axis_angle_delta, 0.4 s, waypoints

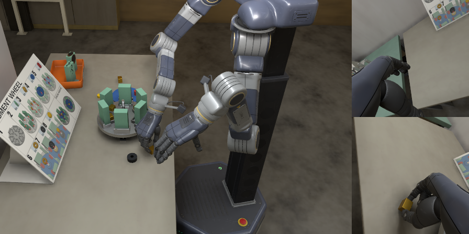R 371 147 27, -9 2 -100, 78 62 -6, 8, tips 15 31 124, 15 65 125, 6 44 71, -10 40 63, -21 39 56. L 341 420 274, 0 0 -100, -100 0 0, 96, tips 15 12 123, 21 -106 124, 4 -106 125, -13 -107 122, -28 -104 102. Base. Camera 527 1099 987, -19 -74 -64, -98 22 4

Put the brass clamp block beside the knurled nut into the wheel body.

right position: 0.1 -0.2 6.1; rotation: 0.93 0.18 -0.31 0.2; gripper: 0.0; thumb: 0.2 1.7 -0.5; index: 0.3 -1.8 -0.6; middle: 0.0 0.0 -0.5; ring: 0.0 0.0 -0.3; little: 0.0 0.1 -0.3
left position: 0.0 0.0 0.0; rotation: 0.78 0.60 0.17 0.3
base: 0.0 0.0 0.0
